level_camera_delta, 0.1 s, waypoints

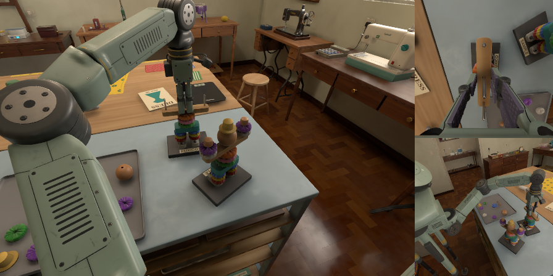R -71 318 545, 0 100 0, 20 0 -98, 28. Base. Camera 1338, 0 64 77, 100 0 0

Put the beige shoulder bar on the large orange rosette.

R500500500500499500492 B500500500
